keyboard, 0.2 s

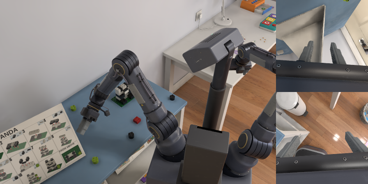R 490 974 1182, -1 92 39, 100 1 2, 110. L -322 1081 884, -47 50 -73, 53 -50 -69, 40. Base. Camera 1193, -2 68 73, 100 3 0

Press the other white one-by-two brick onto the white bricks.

L> a8 f9 s12
